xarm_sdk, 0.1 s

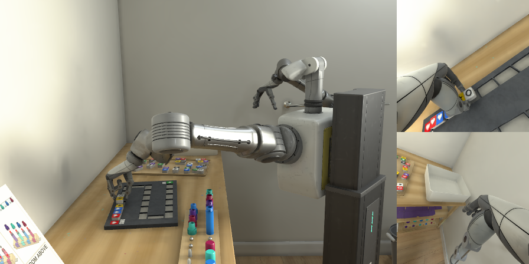R 547 -423 1061, 0 0 -100, 100 0 0, 104, tips 9 -10 133, 25 112 135, 7 113 135, -11 113 131. L 530 524 841, -1 0 -100, -69 -73 1, 10, tips 15 -32 134, 17 -68 135, 7 -48 68, -11 -47 60. Base. Camera -593 1269 1349, 68 -70 -20, -72 -69 -2
right.set_servo_cartesian([547.1, -423.2, 1061.0, -179.9, 0.0, 90.0])
right.set_gripper_position(850)
right.move_thumb(8.8, -10.0, 133.1)
right.move_index(24.9, 112.2, 134.9)
right.move_middle(6.5, 112.7, 135.3)
right.move_ring(-11.4, 113.1, 131.3)
left.set_servo_cartesian([530.4, 524.3, 841.5, 179.7, 0.3, -43.5])
left.set_gripper_position(86)
left.move_thumb(15.5, -31.6, 133.5)
left.move_index(16.9, -68.3, 135.0)
left.move_middle(7.3, -48.2, 68.0)
left.move_ring(-10.7, -47.0, 60.2)
base.move(0.0, 0.0, 0.0)

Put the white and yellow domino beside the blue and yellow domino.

right.set_servo_cartesian([547.2, -423.1, 1061.0, -179.9, -0.1, 90.0])
left.set_servo_cartesian([530.3, 523.8, 841.6, 179.8, -0.1, -43.5])
left.set_gripper_position(0)
left.move_thumb(16.2, -45.2, 129.9)
left.move_index(18.8, -55.2, 130.7)
left.move_middle(7.3, -48.2, 67.9)
left.move_ring(-10.7, -47.1, 60.2)
